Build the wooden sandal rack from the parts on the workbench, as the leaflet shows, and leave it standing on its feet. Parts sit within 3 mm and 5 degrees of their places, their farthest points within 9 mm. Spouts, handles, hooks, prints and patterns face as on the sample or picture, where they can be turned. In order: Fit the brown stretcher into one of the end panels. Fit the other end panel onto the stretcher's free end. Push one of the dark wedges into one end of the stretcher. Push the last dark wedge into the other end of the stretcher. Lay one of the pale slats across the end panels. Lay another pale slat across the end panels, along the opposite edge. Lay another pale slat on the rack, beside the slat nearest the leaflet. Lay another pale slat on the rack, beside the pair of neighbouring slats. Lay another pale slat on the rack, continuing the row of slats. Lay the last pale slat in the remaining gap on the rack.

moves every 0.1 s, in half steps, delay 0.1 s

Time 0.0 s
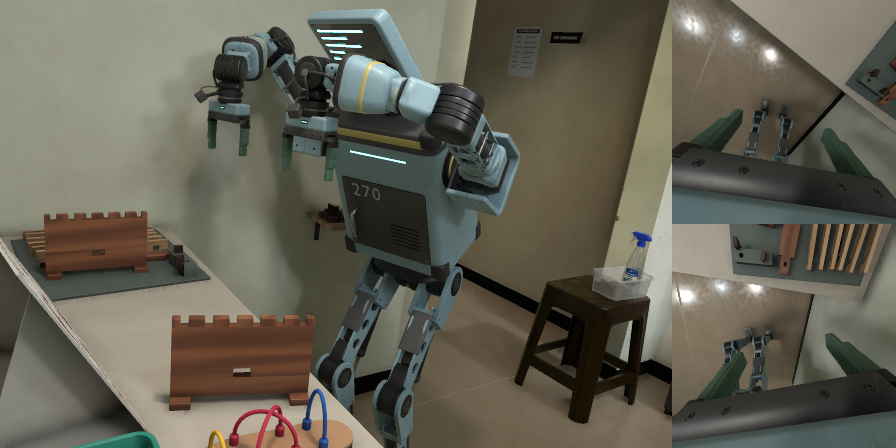C516 R433564633499600499421500561110e454492706 L490561560500600500421500561110e560518529

hold
B502502498
B509508493
B518515487
B526521482
B532527477
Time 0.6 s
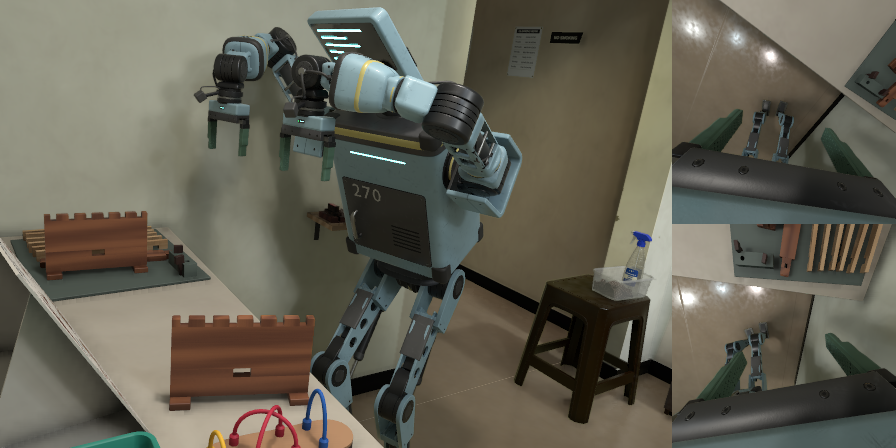C516 R433564630499600499423500563110e455492703 L488561556500600499423501563110e558517524

B536530474
B538531473
B537530474
B534528475
B528524479
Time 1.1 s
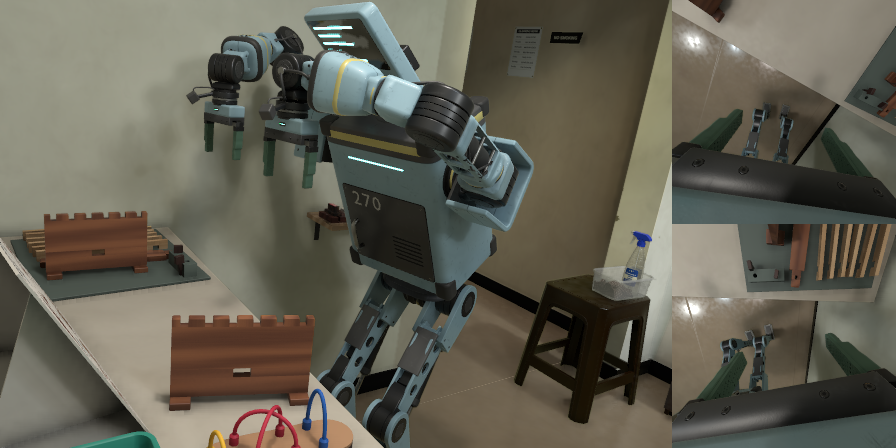C516 R432564616499600499429500571110e461492688 L480561537500600500429500571110e547518500

B521518484
B514511490
hold
hold
hold
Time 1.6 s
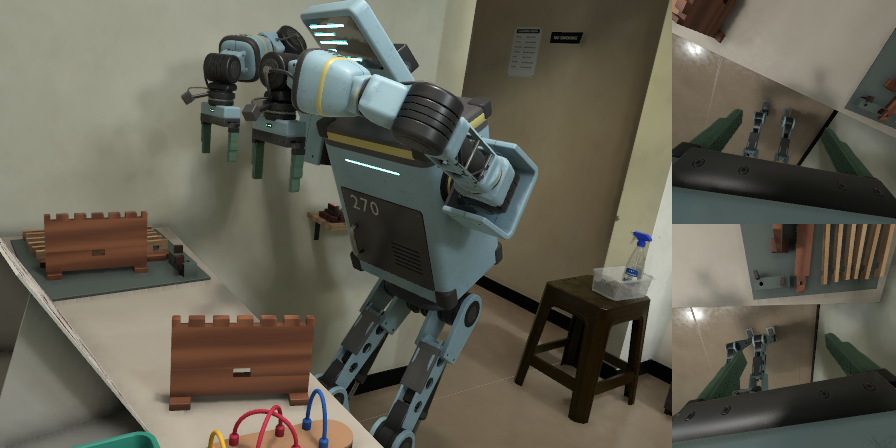C516 R431564610499600499432500574110e464492679 L475561529500600500432500574110e539518487

hold
hold
hold
hold
hold
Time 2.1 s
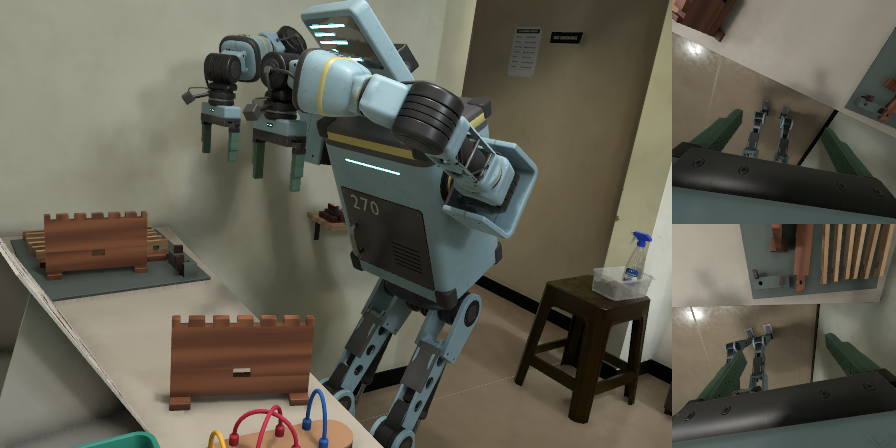C516 R431564610499600499432500574110e464492679 L476561529500600500432500573110e539518487

R500500500500500500460 L499508480500504500460
R500500500500500500460 L498518454500510500460
R501500498500500500461 L498530428500514500460
L497536413500518500461
R500500500 L496540400500520500500
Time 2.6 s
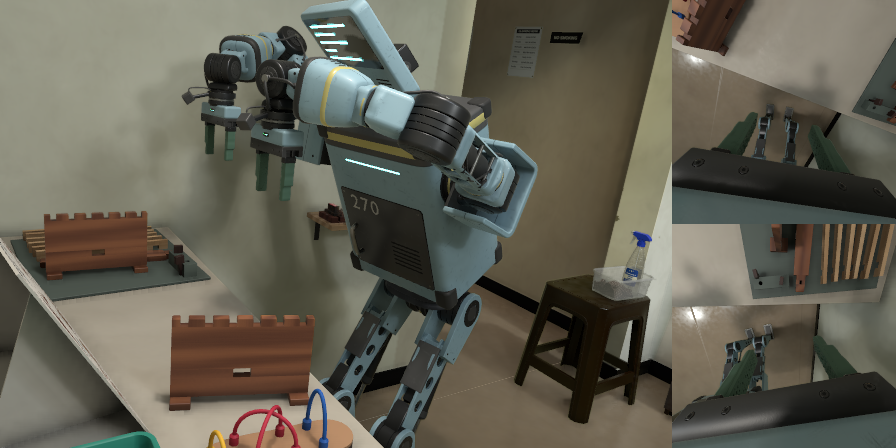C516 R431564610499600499432500574072e464492679 L475566518500600500439500579064e542521483

L496542393500522500500e525532469
L495544391500524500500e524532473
L495544393499524502500e520534476
L497546392497522501500e517534479
L498544390498522499500e512532485
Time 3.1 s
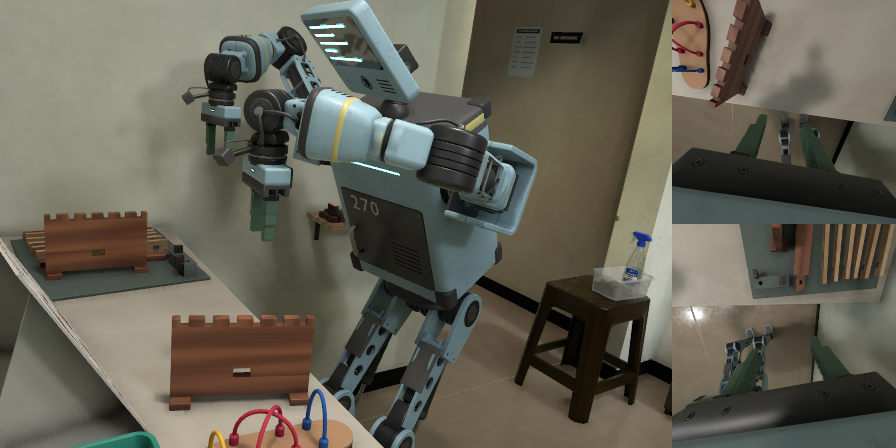C516 R431564611499600499432500574069e464493680 L474578489500600500457500590047e549531474

L495544393500524500500e504530491
L496544395500524500500e498528495
L496546411497520501500e493524497
L498546428497516501500
L497542458
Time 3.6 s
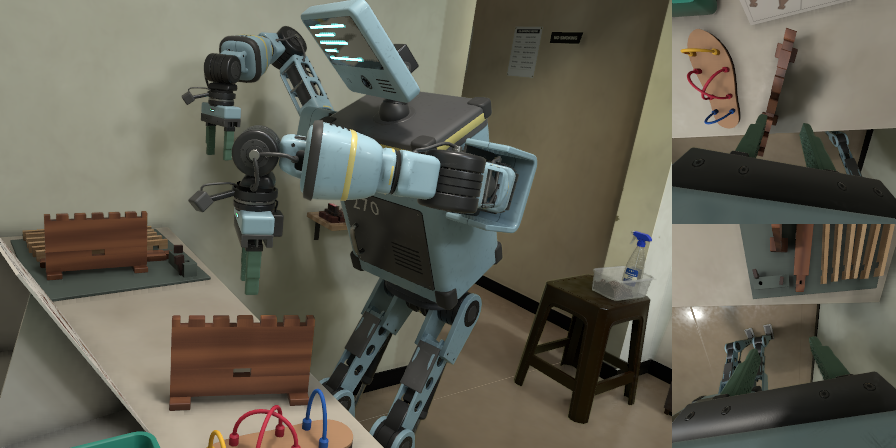C516 R431564610499600499432500574069e464493679 L473590461501600500476500597047e550540472

L499538480500504500500
L498524493
hold
L499500502
hold
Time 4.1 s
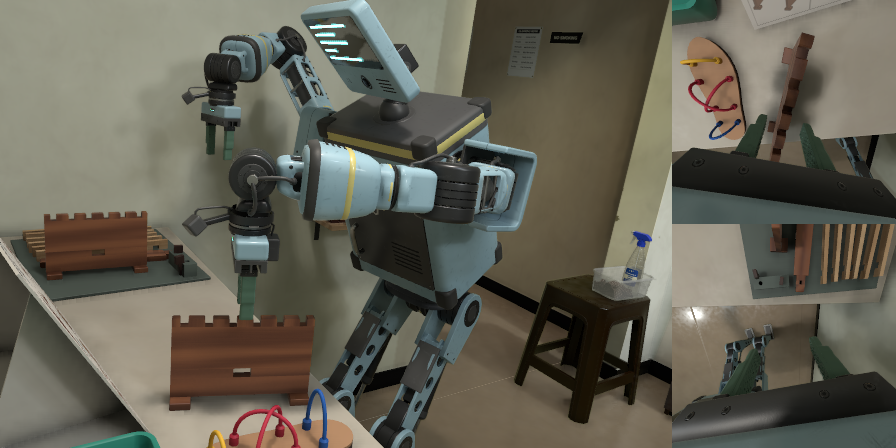C516 R431564611499600499432500574069e464493680 L473597457501600500479500598047e549544472

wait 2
R497500501
R487500506497502503500
R473502513494506504500e496518522
R462504520493510508500e492528531
R452506524490512509500e492536538
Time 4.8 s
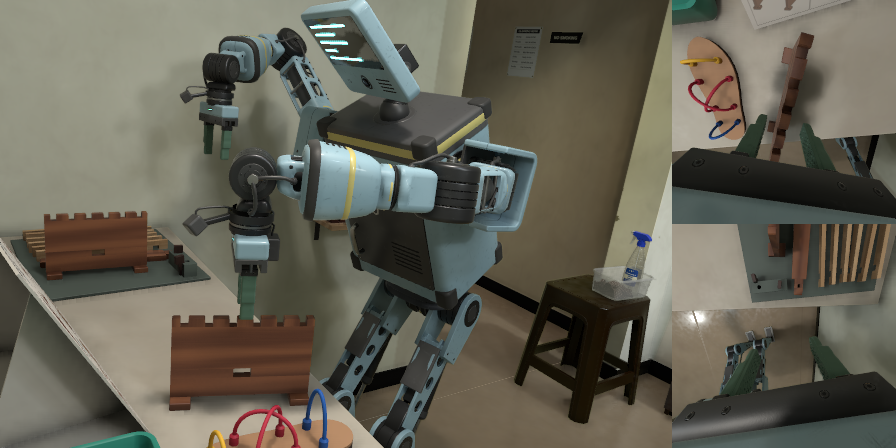C516 R428564612498600497434501575069e464494682 L473597457500600500479500598047e549544472

R443510529487514510500e490546543
R435518535487516512500e486558548
R430526537487516512500e482568547
R424536535487518512500e479578543
R424546529487518512500e475584536
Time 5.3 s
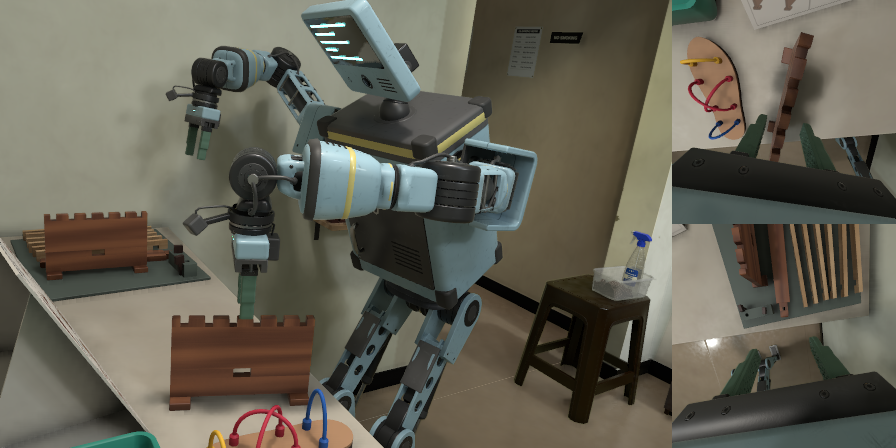C516 R412568621487598486445504583069e460509694 L473597457500600500479500598047e549544472

R427554521489516513500e471590530
R430560509489514511500e465594519
R431564497491512512500e461594506
R434570483493508512500e459592495
R440568466495506513500e454590480
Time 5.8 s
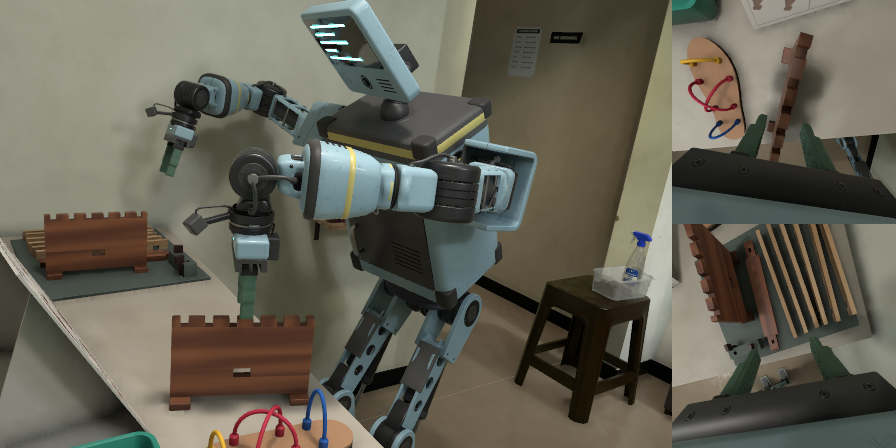C516 R392583626474594478457509590069e451534700 L473597457500600500479500598047e549544472

R447564454495504513500e453582471
R455556444497502514500
R460546437499498514500
R468538434501496513500e462550455
R474530434501496513500e465538452
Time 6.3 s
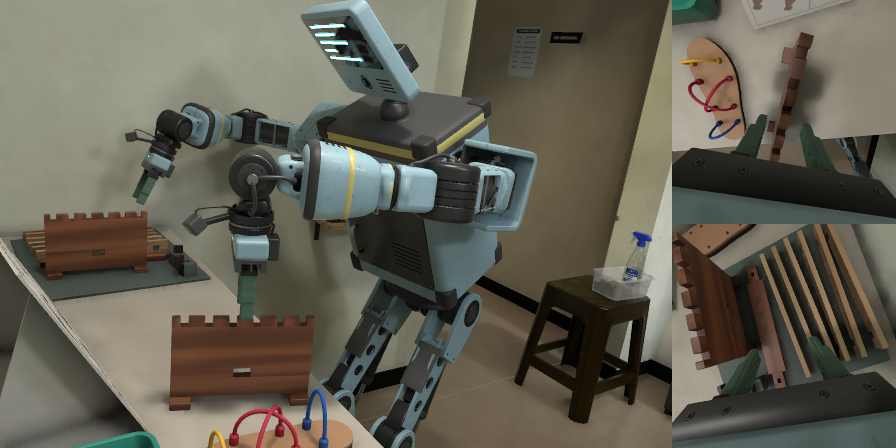C516 R378600613463590476458507590069e439556691 L473597457501600500479500598047e549544472

R477516437501496515500e472530457
R484514447501496513500e477522461
R489508457500496511500e482512469
R493504467500498506500
R496502481500498504500
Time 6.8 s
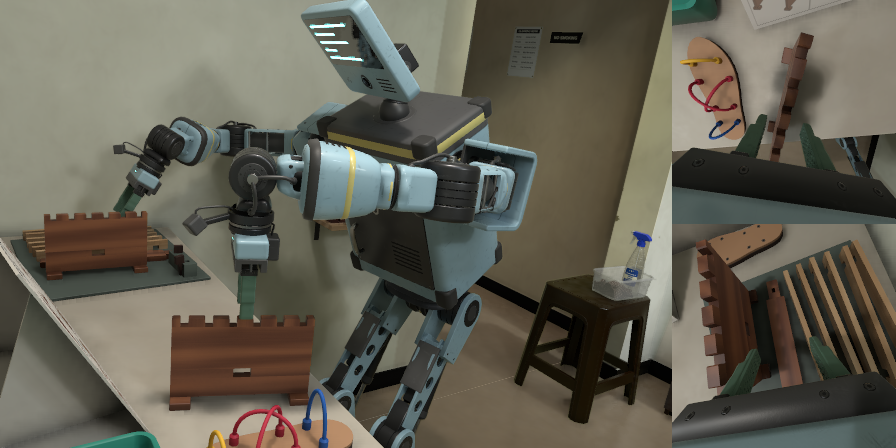C516 R372605597454585475454501589069e431563680 L473597457501600500479500598047e549544472

hold
hold
R500500500
hold
R500502500 L500502500
R502514501501502498500 L500518500
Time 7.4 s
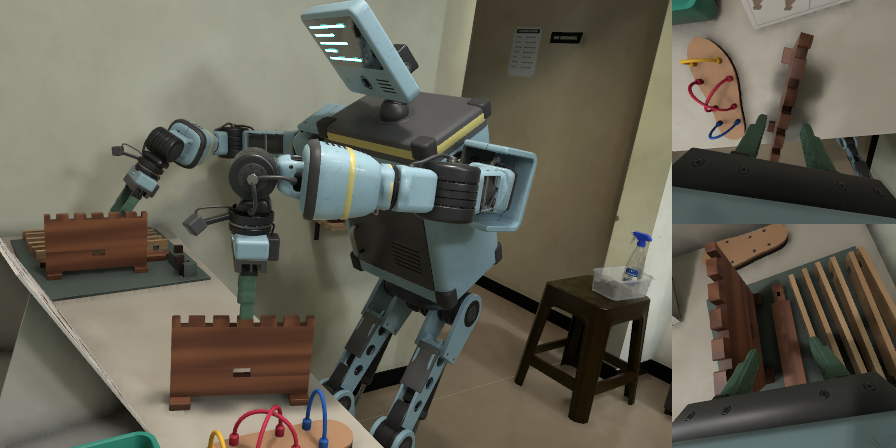C516 R372606595452584475453500588069e431564678 L473597457501600500479500598047e549544472

R501528503501502496500 L502538501
R499544502 L502550501
R499552502 L500554500
R500556500 L502556501
R500556500 L502556501e503522499
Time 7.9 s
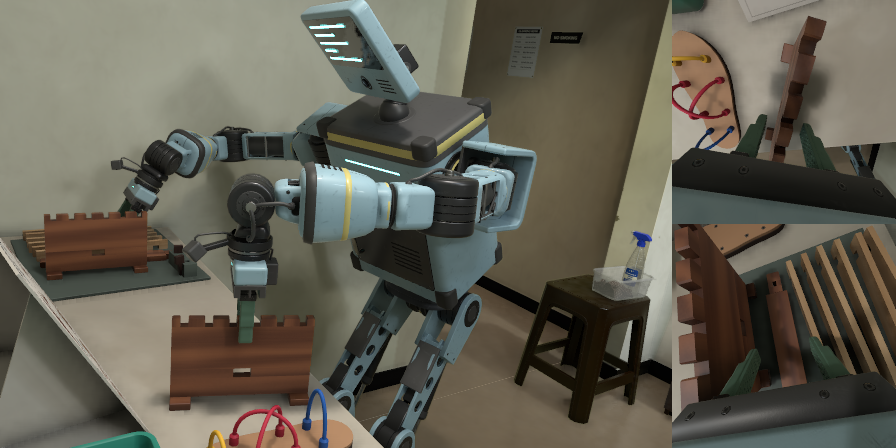C516 R372616595454585476454500589069e431566678 L473608457501600500479500598047e549549471

R500554500 L502550501e500518500
R502554501 L502542501
R502550501 L500526500
R500542500
R500524500
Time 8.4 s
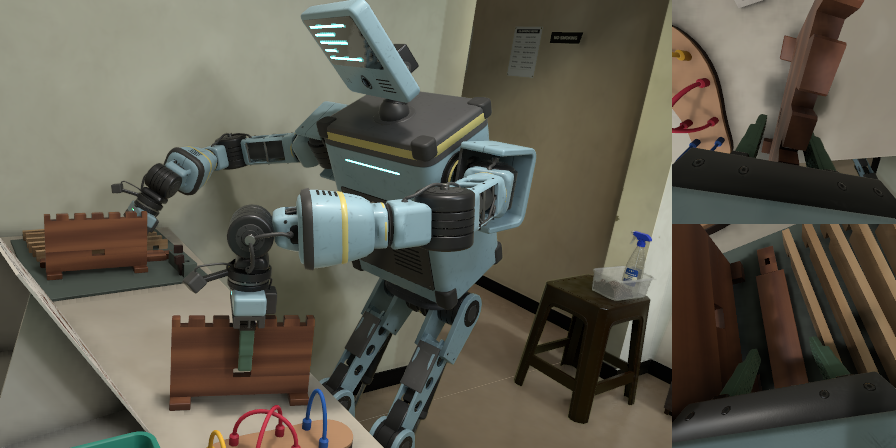C516 R372631595454585476454500589069e431571677 L474619457501600500479500598047e549555471

R500508500
hold
hold
R500500500500500500460 L500500500498500499460
R500500500500500500460 L500500500498500499460
R500500500500500500460 L500500500500500500460
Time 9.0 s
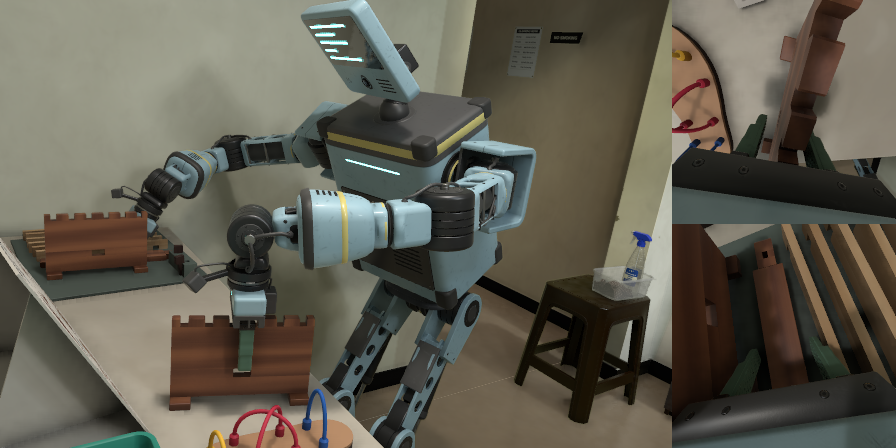C516 R372633595453585476454500589067e431572676 L474619457501600500479501598042e549555471

R500500500500500500460 L500500500500500500472
R500500500500500500490
R500500500500500500490
R500496500500500500490 L500498500
R500476500 L500492500500498500500
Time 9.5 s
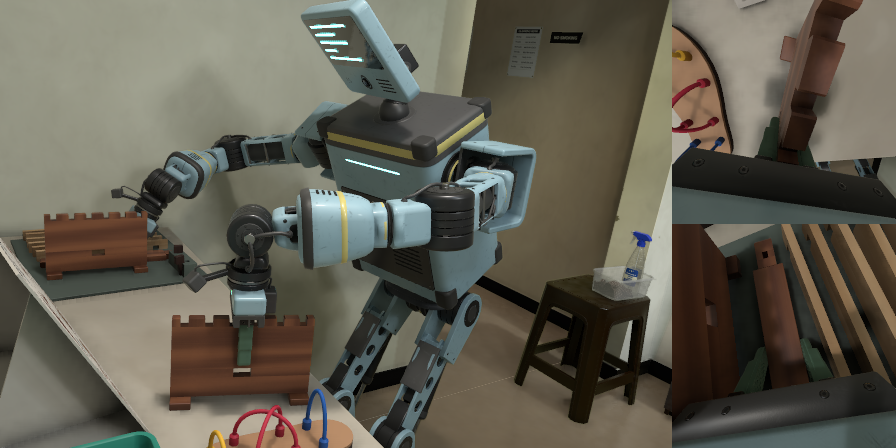C516 R372633595453585476454500589046e431572676 L474619457501600499479501598015e549555471

R500450500497500501500 L501486498500494500500
R502418501494500504500 L499486497499484502500
R504392500492498505500 L499494497500476500500
R508378495490494509500 L501496498500472500500
R513378488490492509500 L499496497500472500500
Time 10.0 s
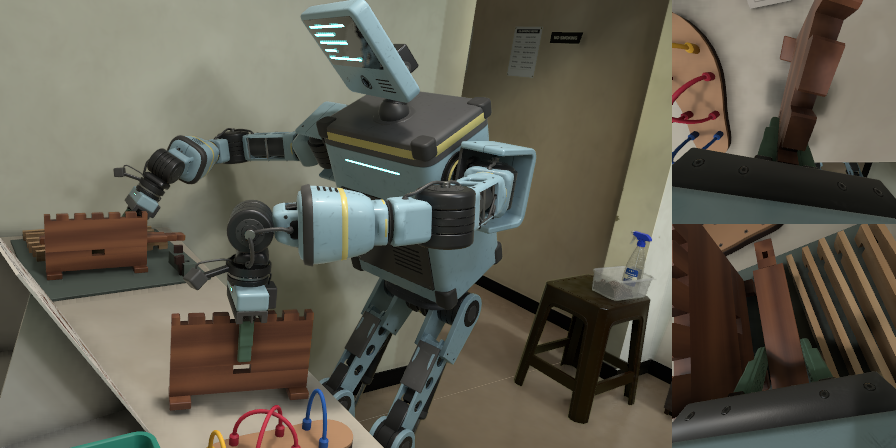C516 R373616595452583473454502589046e432566680 L473617457501600499468501595015e549554471

R529390464493486502500e493474495 L499498497500476500500
R547408439498480495500 L498502499500480500500
R561442414504472489500 L498508499500488500500
R571478401510464485500 L500510500
R574506393512456485500 L500508500500498500500
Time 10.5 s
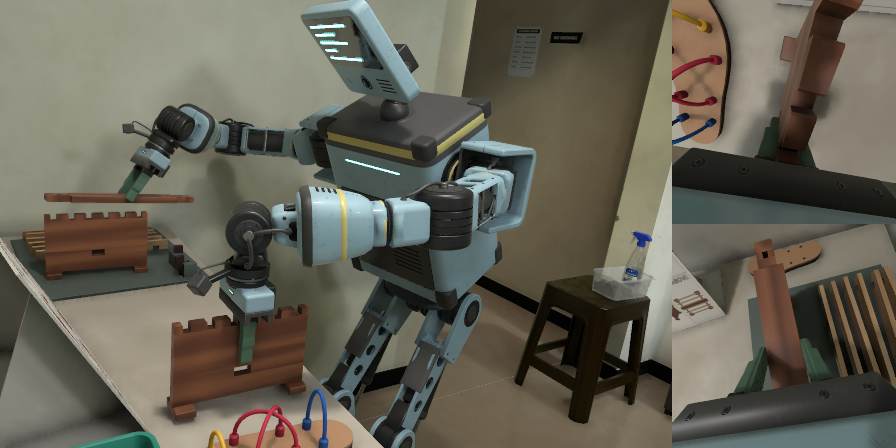C516 R383589582458582462440506580046e428562674 L473618456501600500450501586015e548555471

R573526395511450489500
R572544399507446494500
R567554404506444496500
R567560406503442497500e494526422
R569562407503440497500
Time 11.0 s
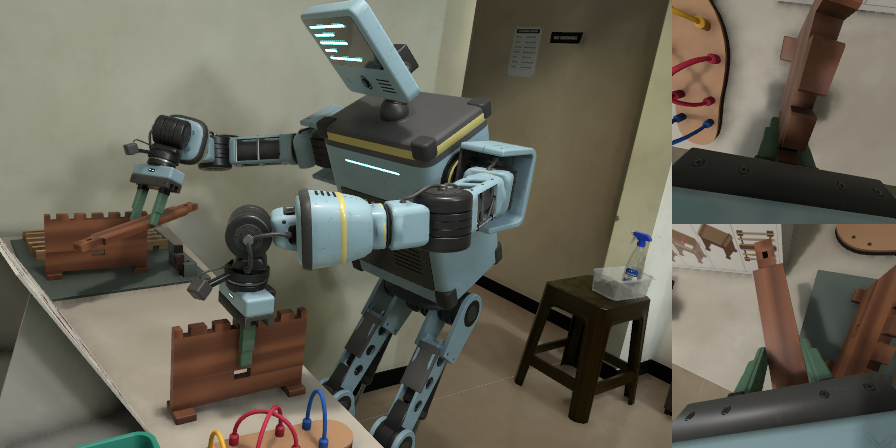C516 R403598553487589457410507543046e422570650 L473619456501600500449501586015e548555471

R568560408504440500500
R566562408504440500500
R565558410504442501500
R570554409501444503500
R577542408492446503500
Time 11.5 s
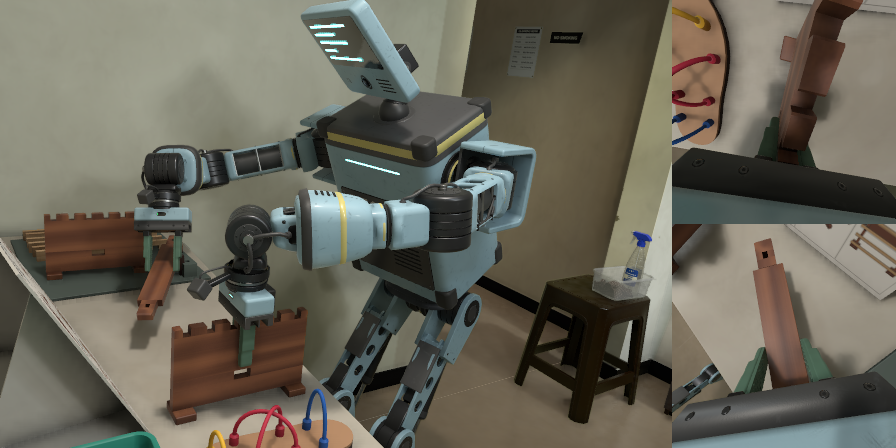C516 R421615527513591461401508487046e424578624 L473619456501600500449501586015e548555471

R581528409486452503500e531514420
R575510418482466502500e527510437
R567496427478480500500e524512456
R550496444484492498500
R534500457492498499500
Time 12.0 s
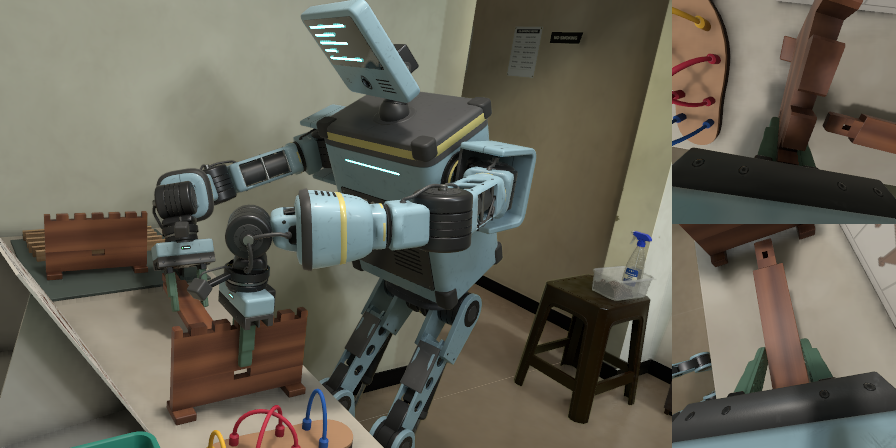C516 R442622504526586457413502451046e432582604 L473619456501600500449501586015e548555471

R518506477
hold
hold
hold
R504504495
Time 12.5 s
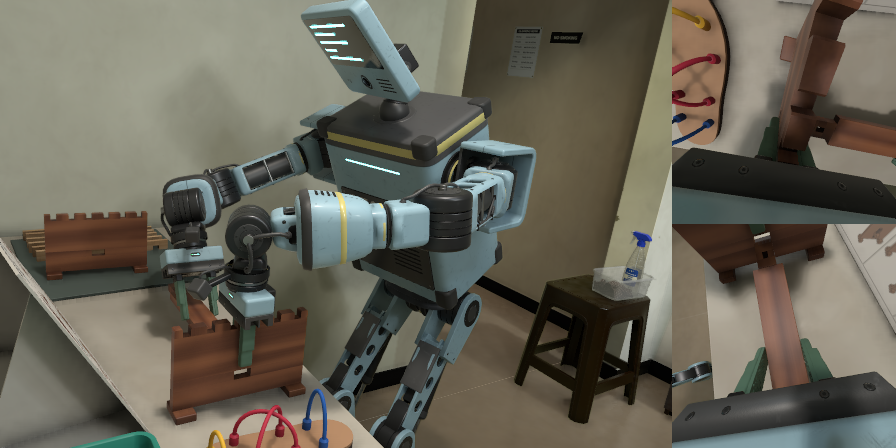C516 R447622498527585454414500450046e434583600 L473619456501600500449501586015e548555472

R508508490
R510506487502500501500
R510500485
R511498483
R508500484
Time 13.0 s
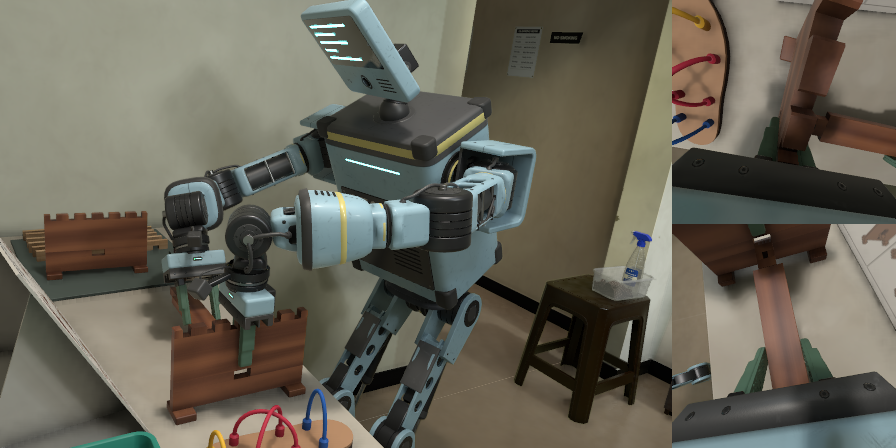C516 R449623495527585455414501450046e436583596 L473619456501600500449501586015e548555472

hold
R503498497
hold
hold
R507500488
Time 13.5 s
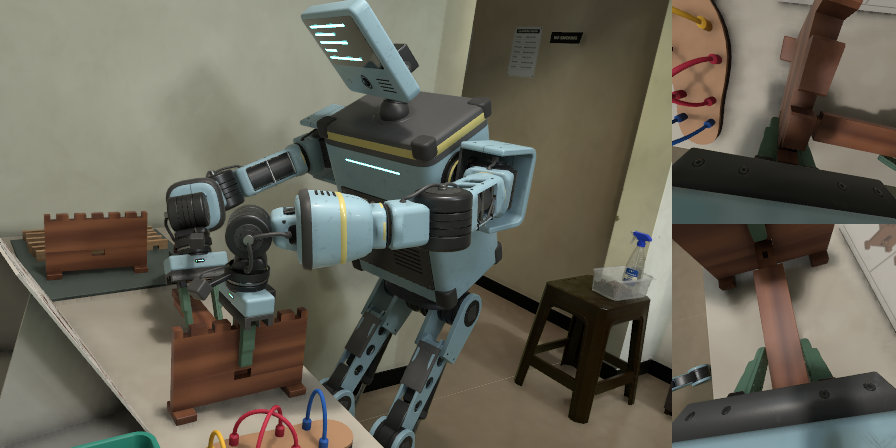C516 R450623493527585455414501450046e437583594 L473619456501600499449501586015e548555472

R514500475
R519498469
R519498469
R519498469
R518498470
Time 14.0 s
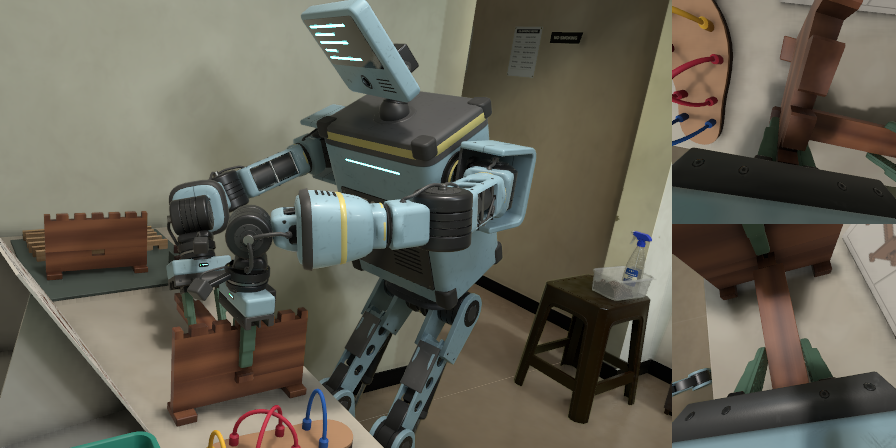C516 R453623487527585456414501449046e441582589 L473619456501600499449502586015e548555472

R513498477496502499500 L496500509503502503500
R508498486 L494500510
R506498490494500498500 L493500512503500503500
R507496488 L491500518505502504500
R509496488494502498500 L491500518507502505500
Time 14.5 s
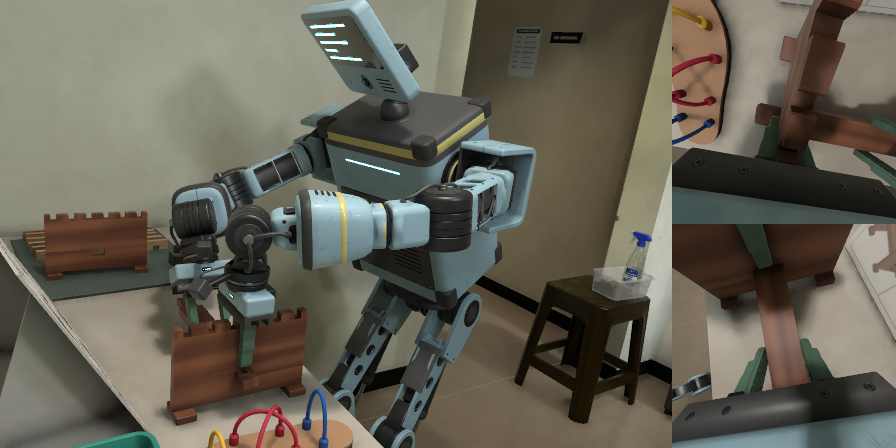C516 R455624483528585455414501449046e444582585 L473619456501600499448501586015e548555471

hold
R505496493496502499500 L493500512503502503500
R503496499498502499500 L497500507501502503500
L498500506
hold
hold
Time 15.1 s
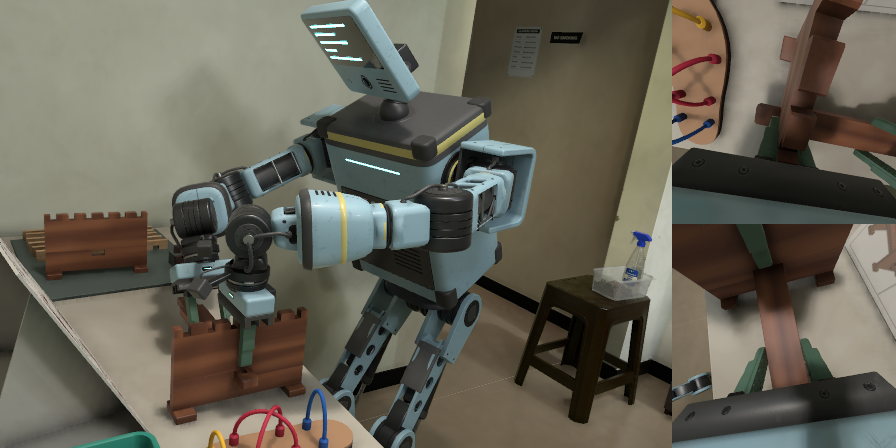C516 R455623484527585455414501449046e444582585 L473619456501600499449501586015e548555471

R500498500500500500500
R499498502500500500515
hold
hold
hold
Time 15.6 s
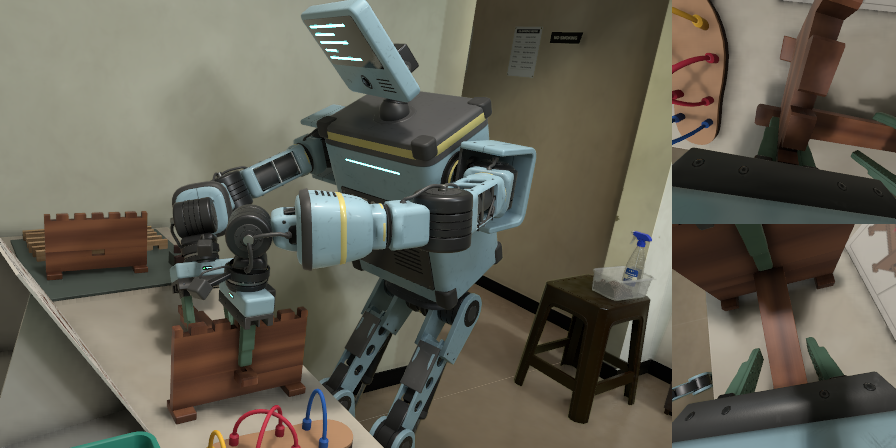C516 R455623484527585455414501449061e444582585 L473619457501600500449500586015e548555471

R497498501
R494478504500502500500 L501498496501500503500
R487458512502508501486e479476511 L502498494503500503500
R462452537505520504500 L502498494505500504500e508496497
R437458563511532504500 L502496494505500504500
R417466581514542503500 L502498494505500504500
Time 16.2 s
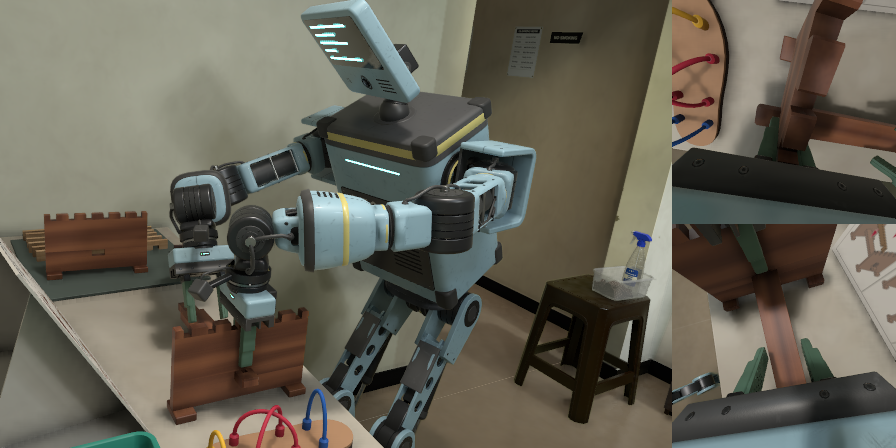C516 R451616488523586455410500456047e439578589 L473619456499600502449498586015e549555471

R413472586516546504500 L501498498505500504500
R409474591516548504500
R411474590516546502500 L500498500
R411474590517546500500e471472557
R411472592518548498500e474468554 L500498500501500503500
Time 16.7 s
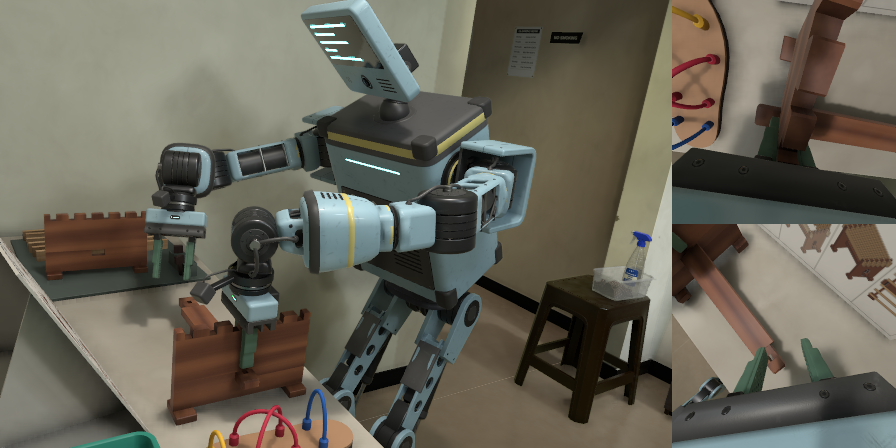C516 R427608511502593462400501498047e427573608 L474619455498600505449495586015e550555471

R412474593519548496500e479470550
R415474591517546496500
R413474591515546495500
R416472590516546493500
R415474591516548491500
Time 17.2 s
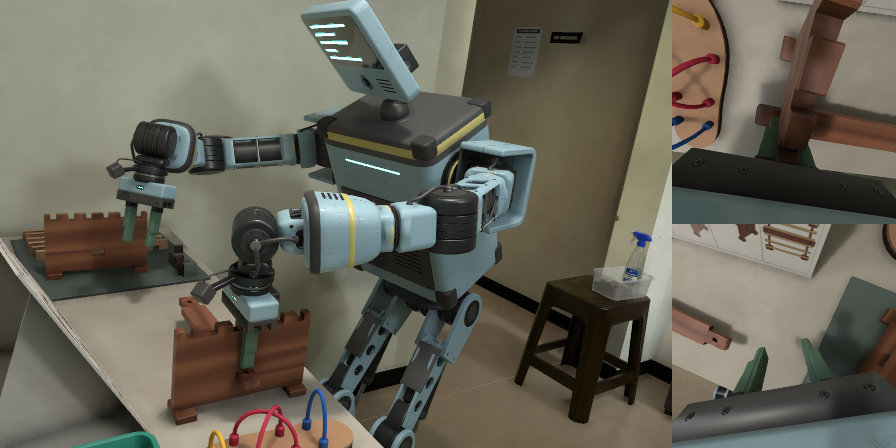C516 R403600537491597479409501542047e421566622 L474619455498600505449495586015e550555470

R415472591514548491500
R417472592513546490500
R420474589513546490500e495468517
R422478584511544489500
R434488571508538490500
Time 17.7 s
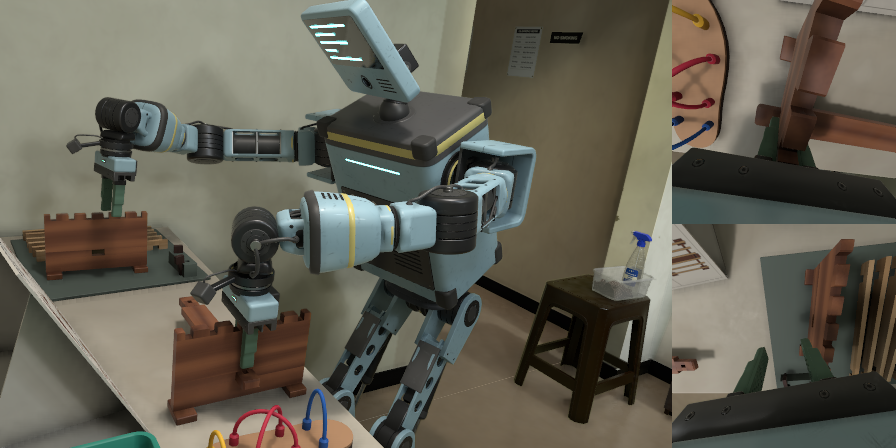C516 R380593562496600495437501577047e420559629 L474619455498600505449495586015e550556470

R458510548505524493500
R478528524503512499500
R493524508502504501500
hold
hold
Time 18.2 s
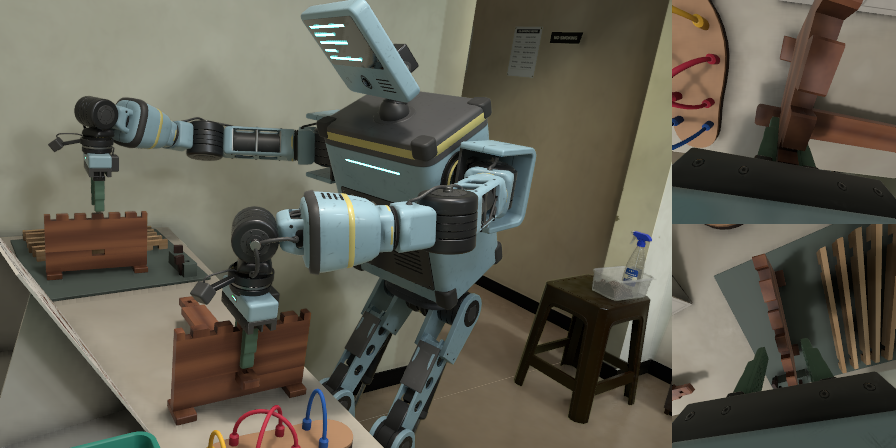C516 R370595574501600500454501589047e420558630 L474619455498600505449495586015e550556470

hold
L500498500501500503500
R500510500
R500528500
R500546500
R501554498
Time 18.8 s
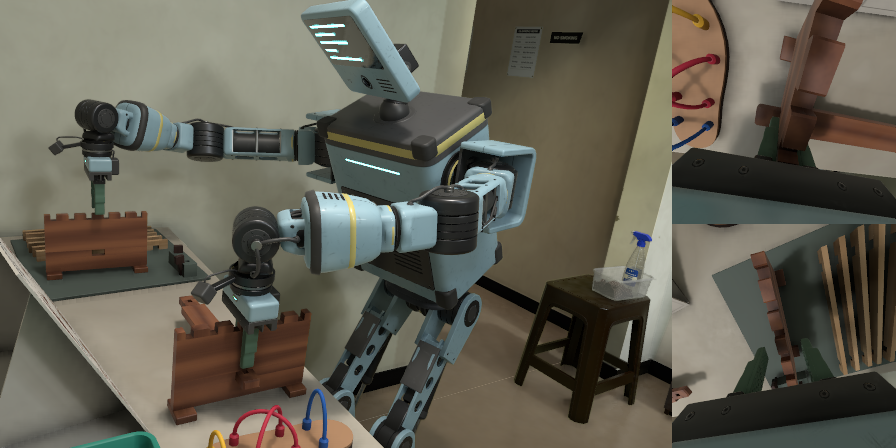C516 R370598574501600500454500589047e420559630 L474618455497600505449494586015e550556470

R503554499
R503554499
R500552500
R501546498
R501532498
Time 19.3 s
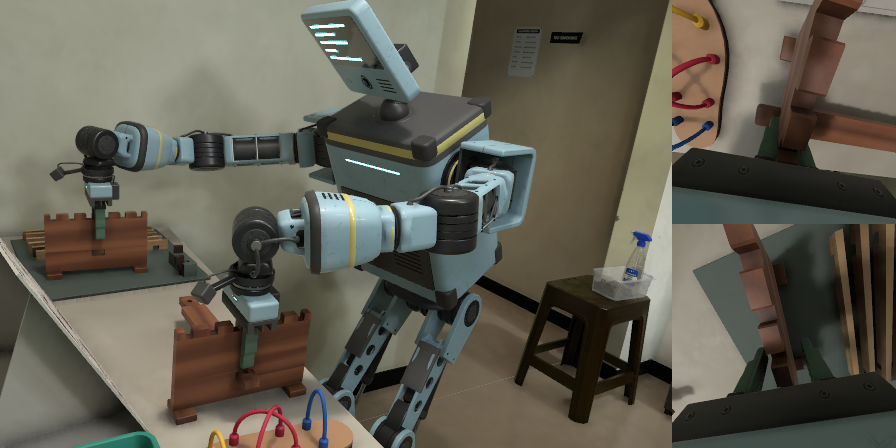C516 R370613574501600500454500589047e420566631 L474619455497600505449494586015e550556470

R502514501
hold
hold
R500500500
R500500500500500500460
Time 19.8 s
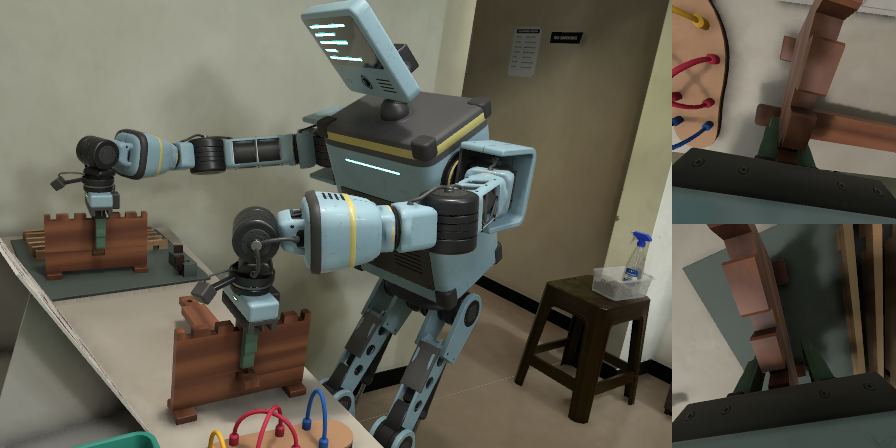C516 R370617574501600500454500589047e421568631 L474618455497600505449494586015e550556470

R500500500500500500460
R500500500500500500461
hold
hold
hold
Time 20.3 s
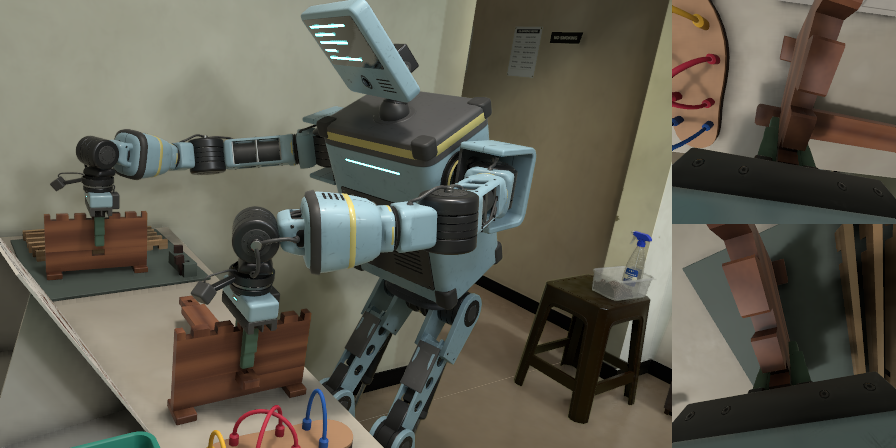C516 R370617573501600500454500589015e421568631 L474619455497600505449494586015e550556470

R501488498e497490497
R504466495e496478499
R518454475500500500500
R540460442
R558474417500498500500
R569488405
